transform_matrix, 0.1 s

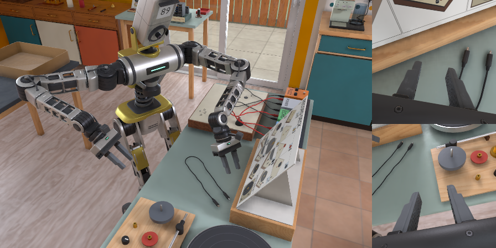R 400 -331 180, 66 39 -64, 50 -86 0, 41. L 584 39 74, 53 -3 -84, -5 -100 0, 39. Base. Camera 1224 -653 948, -66 48 -58, 59 81 -1
right matrix: 0.553 0.502 0.665 0.400 0.320 -0.865 0.387 -0.331 0.769 -0.001 -0.639 0.180; gripper: 0.041
left matrix: 0.843 -0.054 0.535 0.584 -0.047 -0.999 -0.028 0.039 0.535 -0.001 -0.845 0.074; gripper: 0.039
base: 0.000 0.000 0.000

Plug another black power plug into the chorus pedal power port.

right matrix: 0.553 0.503 0.665 0.400 0.320 -0.864 0.388 -0.331 0.769 -0.001 -0.639 0.180
left matrix: 0.834 -0.115 0.539 0.605 -0.097 -0.993 -0.063 -0.002 0.543 0.001 -0.840 0.060
